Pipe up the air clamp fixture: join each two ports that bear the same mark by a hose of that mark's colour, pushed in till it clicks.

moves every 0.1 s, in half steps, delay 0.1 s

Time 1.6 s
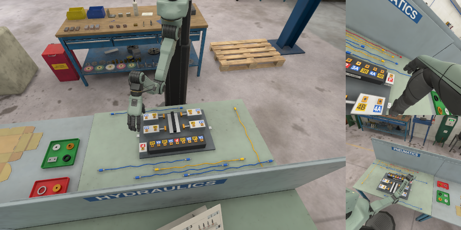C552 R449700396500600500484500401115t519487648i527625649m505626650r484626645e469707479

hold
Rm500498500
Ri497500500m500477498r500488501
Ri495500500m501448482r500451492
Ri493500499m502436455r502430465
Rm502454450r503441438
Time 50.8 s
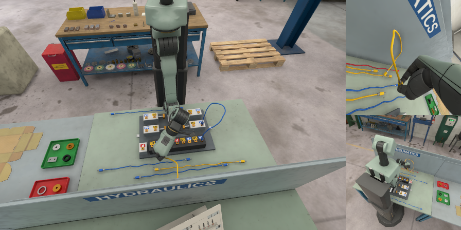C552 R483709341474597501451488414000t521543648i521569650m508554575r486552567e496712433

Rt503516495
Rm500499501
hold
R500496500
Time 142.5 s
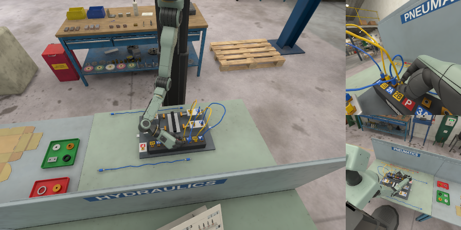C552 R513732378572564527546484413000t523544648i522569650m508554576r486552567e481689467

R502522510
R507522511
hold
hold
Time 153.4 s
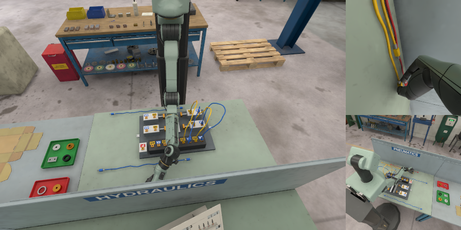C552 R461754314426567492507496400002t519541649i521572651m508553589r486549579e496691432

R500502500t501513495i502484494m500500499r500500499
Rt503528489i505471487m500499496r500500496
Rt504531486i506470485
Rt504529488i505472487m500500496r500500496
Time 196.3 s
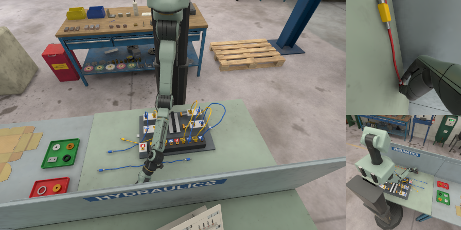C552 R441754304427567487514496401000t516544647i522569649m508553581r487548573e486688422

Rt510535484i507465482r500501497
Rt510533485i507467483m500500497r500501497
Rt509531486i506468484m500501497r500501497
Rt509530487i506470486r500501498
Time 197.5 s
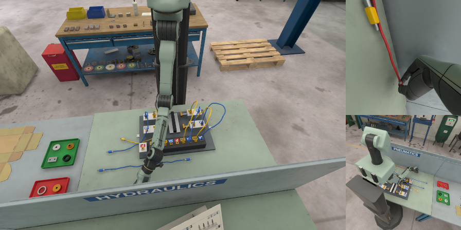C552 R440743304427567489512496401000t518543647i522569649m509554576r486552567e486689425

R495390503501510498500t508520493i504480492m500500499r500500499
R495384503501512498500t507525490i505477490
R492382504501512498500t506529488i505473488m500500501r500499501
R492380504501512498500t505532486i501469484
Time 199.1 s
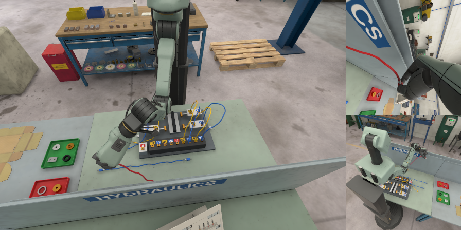C552 R433640311432572516476498403000t521543648i522569649m509554576r486552567e483659390

R474394522499520502500t505523491i504478491m500500498r500501499
R454420537497528503500t504516495i502485494
R430462556496536505500t504515495m500500499
R414490569495540506500t505519493i503482493m500500501r500500501
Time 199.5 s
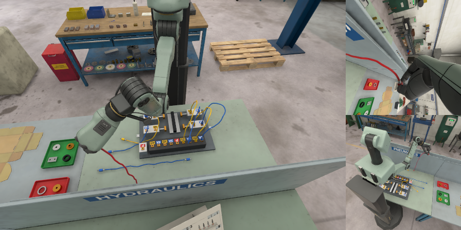C552 R424623320436571528456496410001t521542648i522569649m509554574r486552566e478649384

R410500573495542509500t505524491i504478491
R412502575495542509500t505527489i505475489
R416508576494540508500t504531487i505471486
R444522570491526505500t505534485i507468484
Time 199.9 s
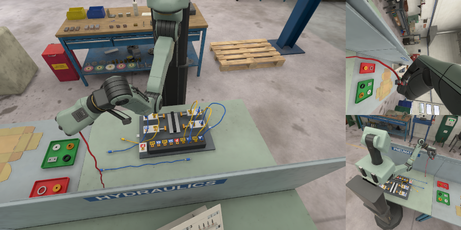C552 R404624338443570544431489429000t522542648i522569649m509554575r486552567e469651388

R494548557484502497500t505536483i507466482
R534568547478486492500
R556578542475478489500t505532486i506470485
R566584539473472485500t505535484i507466483
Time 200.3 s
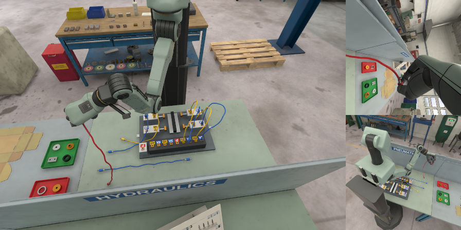C552 R408638348445578528435480427000t521543648i522569649m509554575r486552567e471669401

R565588538474472478500
R562590538476472475500
R563590537480472471500i507466482
R564590535483472465500
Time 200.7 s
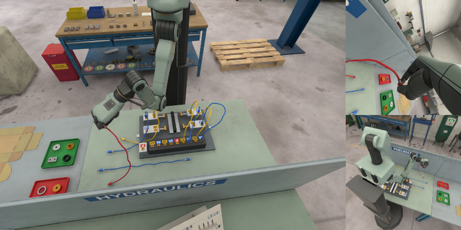C552 R423658355456590501448476418000t521543648i522569649m509554575r486552567e475686422

R563588534488474461500
R561590533493474458500
R560590532499474457500
R560590532502474457500
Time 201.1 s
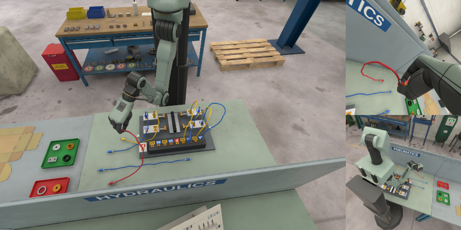C552 R438678362485598490460484410000t521543648i522569649m509554575r486552567e477695442

R561592530503474459500
R562592528503474459500
R565588528502474460500
R571584528501474462500
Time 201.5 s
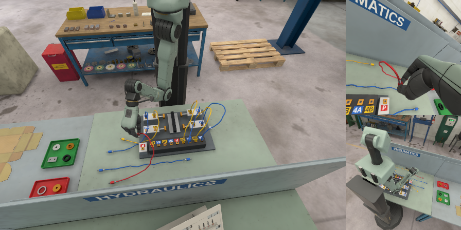C552 R453697369516598492476496403000t521543648i522569649m509554575r486552567e482699458

R583570525501476462500
R596554520500476463500t504535484
R604542516498476465500
R606536513498476465500
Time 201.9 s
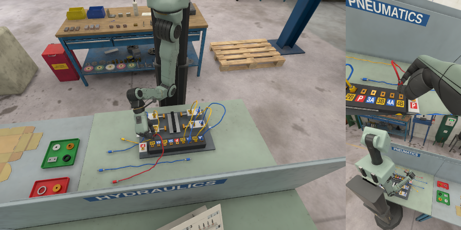C552 R475710374543590498494501400000t521543648i522569649m509554575r486552567e490701469

R606534513498478465500
R603536513500478466500
R590544510502482470500
R572550508501486477500
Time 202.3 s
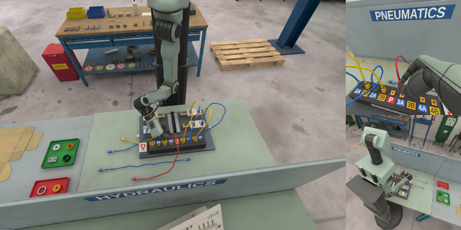C552 R496716377561579506509500400000t521543648i522569649m509554575r486552567e493701474

R540550505500492487500
R513542500499498494500
R501524498t503532486i506468484
R500508500t502525490i505474489r500500499
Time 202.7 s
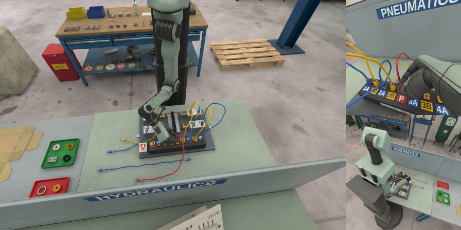C552 R503726378567574509514500401000t520543648i522569649m509554575r486552567e495701478

Rt501518493i503481492m500500499
Rt502514495i503485494
Rm499500500
R500504497r500500501
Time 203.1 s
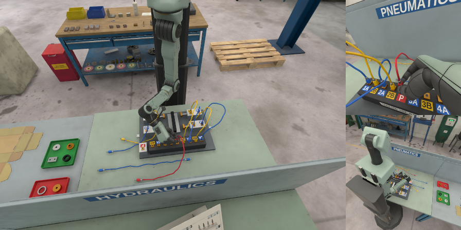C552 R503726378567574509514500401001t519542648i522569649m509554574r486552566e495701478

R498512496498500499500
R499516494497500497500
R499516494495500496500
R500514497
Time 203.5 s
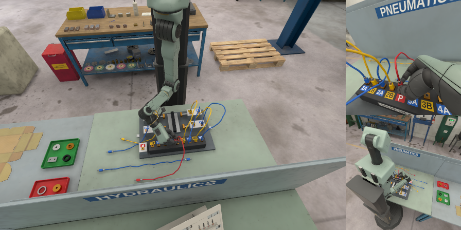C552 R503729377568573508514498401001t519542648i523569649m508554575r486552567e495701478

R500512500
R502514501
R500516503
R500516503t502519494i502481493m501500501
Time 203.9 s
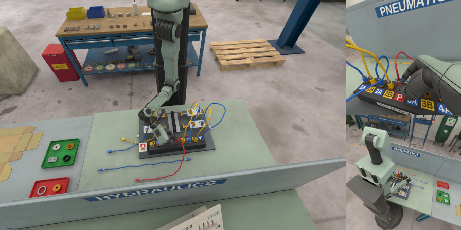C552 R503732377569572507514497401001t520542648i523569649m508554575r486552567e495701478

R502512501t503523492i503477491
R503510503t503526490i504474488
Rt503529488i505470486
Rt503533485i505467483
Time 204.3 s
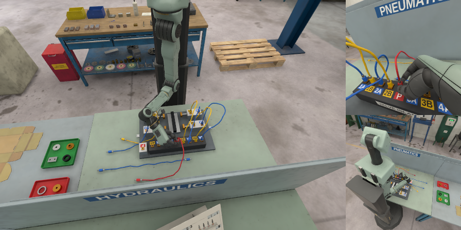C552 R503732377569572507513496401000t520543648i522569649m509554576r486552567e495701478

Rt504535484i507466482
hold
R503512503t504534484
R503518505
R506524508
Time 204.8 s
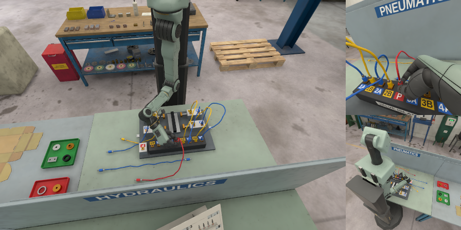C552 R503732377569572507513496401000t520543647i522569649m509554576r486552567e495701479

R507528511
R505524512
R509524511
R512524507
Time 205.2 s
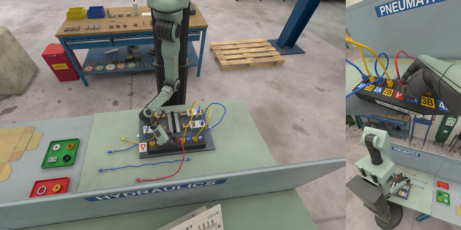C552 R503734377569572506513495401000t521545647i522571649m509554576r486552567e496701479

R509526505
R506528505
R505528507
R505528509
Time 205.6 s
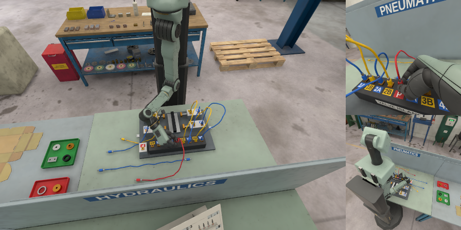C552 R503734377569572506513495401000t523545647i522571649m509554576r486552567e496701479

hold
R509526508
hold
hold
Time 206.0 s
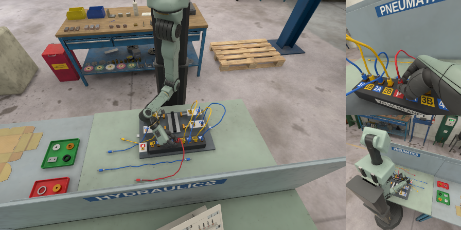C552 R503734378569572506513495401000t523546646i522572650m509554576r486552567e496701479

R505512504
R502500501
R501498498
R500498500
